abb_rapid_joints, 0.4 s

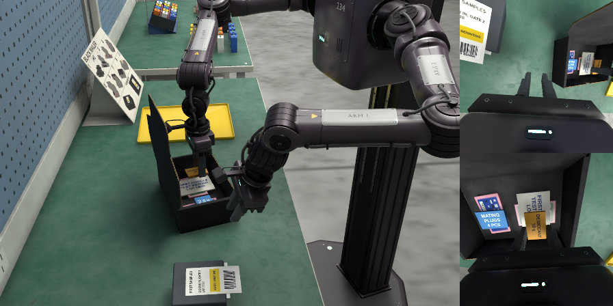R joints 85 15 -111 78 -67 0 -26, 500 -52 72, 0 1 -100, 0 -100 -1, 39. L joints 55 65 -64 102 -63 -5 -64, 506 251 141, 23 -34 -91, -8 -94 33, 22. Torso joints 799. Base. Camera 792 1042 806, -28 -81 -52, -94 34 -1
T_ROB_R: MoveAbsJ [84.9,14.9,-110.6,78.1,-67.1,-0.4,-25.9], vmax, fine, tool0;
T_ROB_R: g_MoveTo 39.0;
T_ROB_L: MoveAbsJ [54.7,65.5,-64.4,101.6,-63.4,-4.6,-63.7], vmax, fine, tool0;
T_ROB_L: g_MoveTo 22.1;
Set_torso [799.5];
Set_base [0.0,0.0,0.0];

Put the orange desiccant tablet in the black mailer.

T_ROB_R: MoveAbsJ [81.3,13.4,-112.3,74.1,-63.8,-1.7,-27.8], vmax, fine, tool0;
T_ROB_R: g_MoveTo 28.7;
T_ROB_L: MoveAbsJ [54.7,65.5,-64.4,101.5,-63.3,-4.5,-63.7], vmax, fine, tool0;
